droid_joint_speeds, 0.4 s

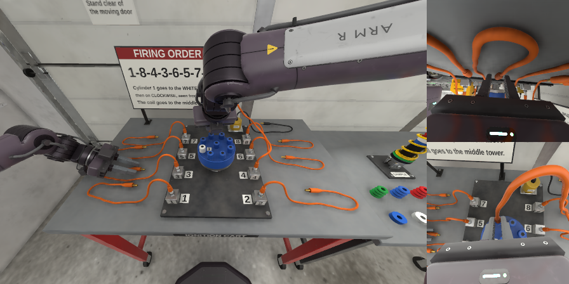R joints 139 15 -112 107 -63 7 -6, 520 8 153, 57 9 -82, 16 -99 0, 13. L joints 102 82 -110 95 -57 53 31, 458 299 8, 7 -83 -56, 100 8 0, 28. Torso joints 558. Base. Head 0 43. Camera 135 2 444, 73 0 -68, 0 -100 0

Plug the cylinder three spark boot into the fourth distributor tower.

[-0.01, -0.01, 0.00, -0.02, 0.00, 0.01, 0.00, 1.00, -0.01, -0.01, 0.00, -0.01, 0.02, 0.00, 0.00, 0.75, -0.001, 0.000, 0.000, 0.000, 0.00, 0.00]
